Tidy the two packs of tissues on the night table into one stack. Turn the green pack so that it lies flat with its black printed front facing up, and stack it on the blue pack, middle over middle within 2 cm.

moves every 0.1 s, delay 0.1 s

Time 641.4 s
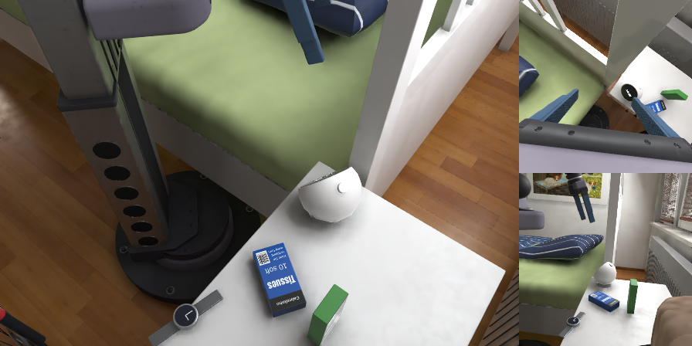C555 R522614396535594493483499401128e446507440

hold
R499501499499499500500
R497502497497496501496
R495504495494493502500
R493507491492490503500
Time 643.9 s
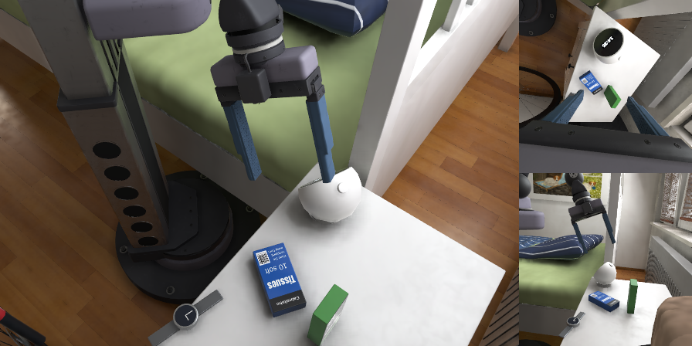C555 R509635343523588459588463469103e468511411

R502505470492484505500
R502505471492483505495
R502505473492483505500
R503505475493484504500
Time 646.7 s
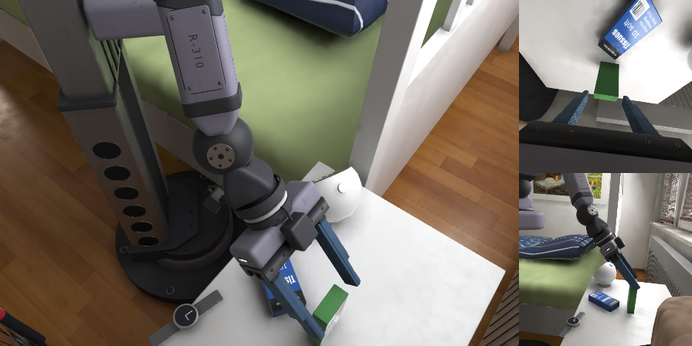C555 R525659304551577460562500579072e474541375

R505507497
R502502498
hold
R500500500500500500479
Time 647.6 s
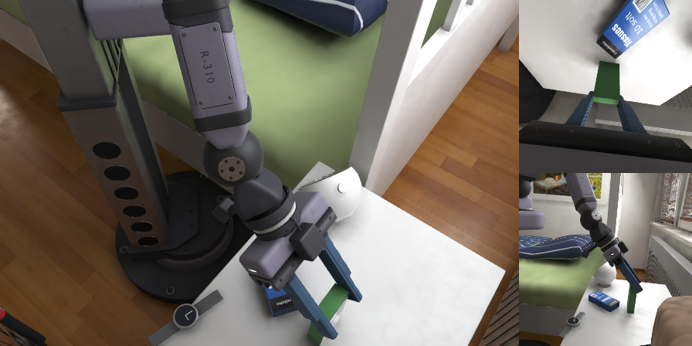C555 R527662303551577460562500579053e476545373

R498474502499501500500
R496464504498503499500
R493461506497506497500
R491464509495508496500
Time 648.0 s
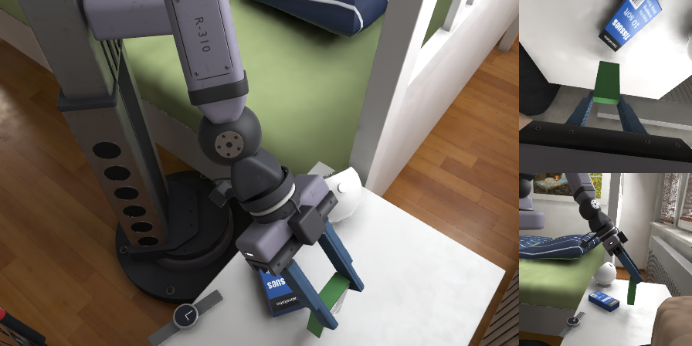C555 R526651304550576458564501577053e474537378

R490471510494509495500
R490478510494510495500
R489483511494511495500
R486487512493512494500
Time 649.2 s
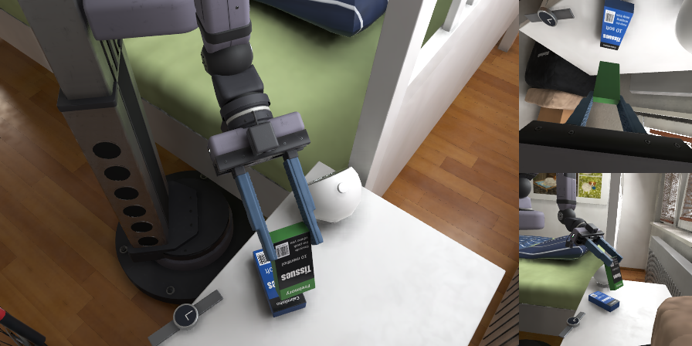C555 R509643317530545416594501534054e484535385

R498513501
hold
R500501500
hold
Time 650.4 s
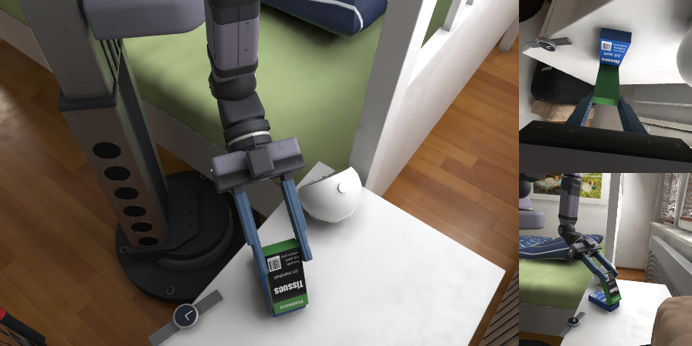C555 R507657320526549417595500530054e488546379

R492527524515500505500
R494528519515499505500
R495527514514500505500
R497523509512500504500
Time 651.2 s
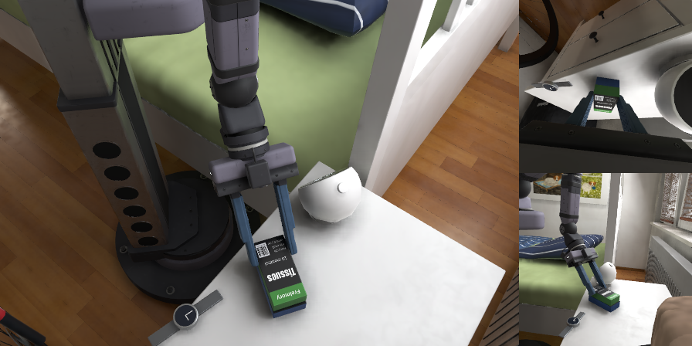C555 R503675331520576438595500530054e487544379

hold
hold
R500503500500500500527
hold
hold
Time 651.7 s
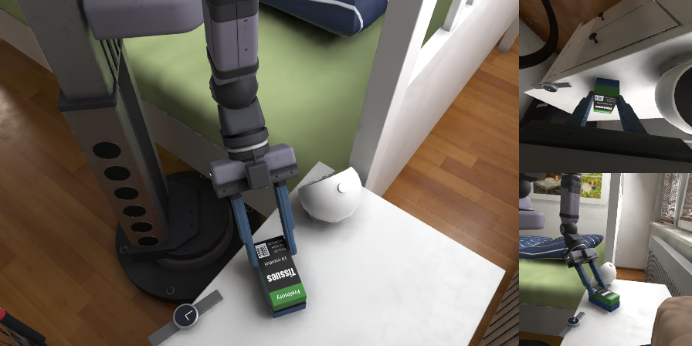C555 R503675331520576438595500530054e487545379

hold
R500495501
R499489501
R499479502
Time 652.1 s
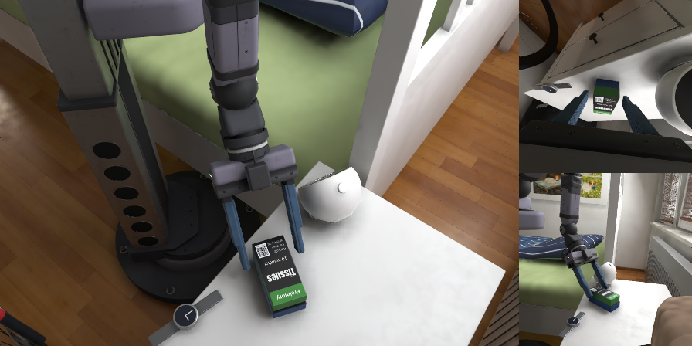C555 R503676331520576438595500530081e487544379

R499469503499500500500
R499462505498500499500
R498458505497500499500
R498457505497500499500
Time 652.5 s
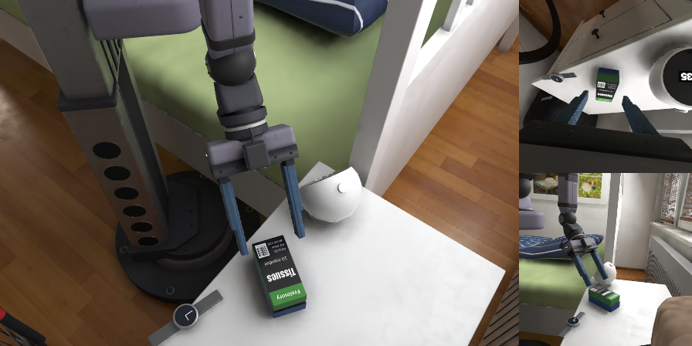C555 R503663333520575437595500530081e483533386

R498459505498500499500
R499466505498500500500
R499476503
R499487502499500500500
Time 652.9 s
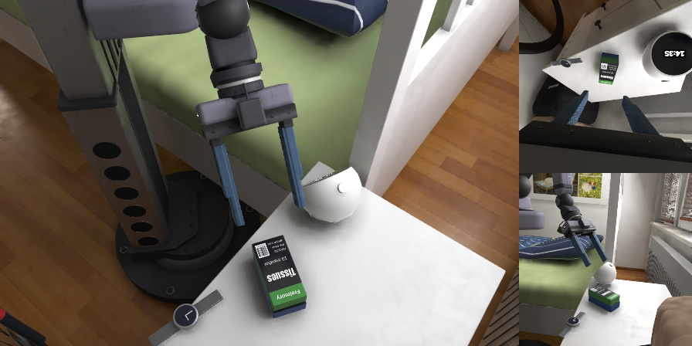C555 R502645335521573434595500530081e476520399

R500495500
hold
hold
hold
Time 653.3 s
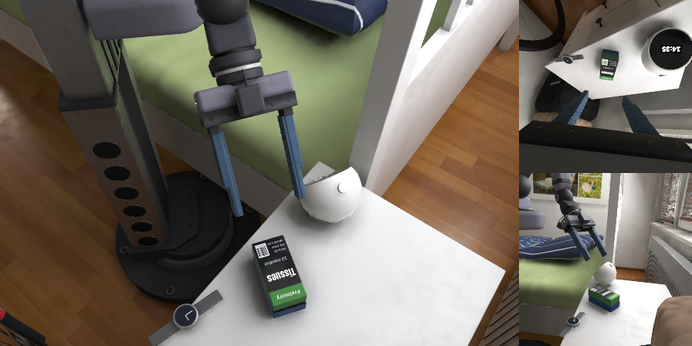C555 R502641335521572434595500530081e474517402

hold
hold
hold
hold
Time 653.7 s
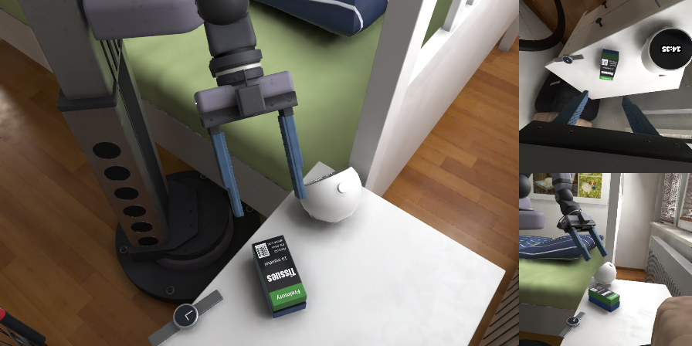C555 R502642335521572434595500530081e474517402

hold
hold
hold
hold
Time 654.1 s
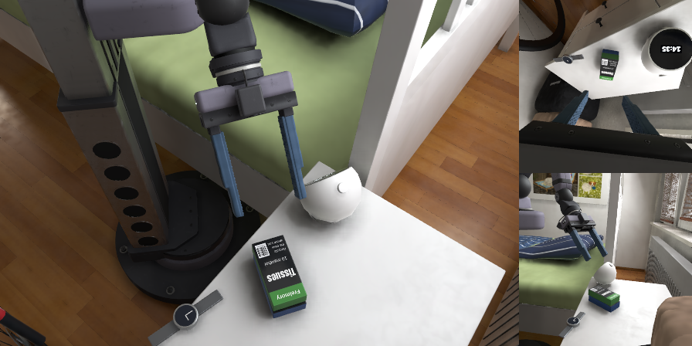C555 R502642335521572434595500530081e474517402

done
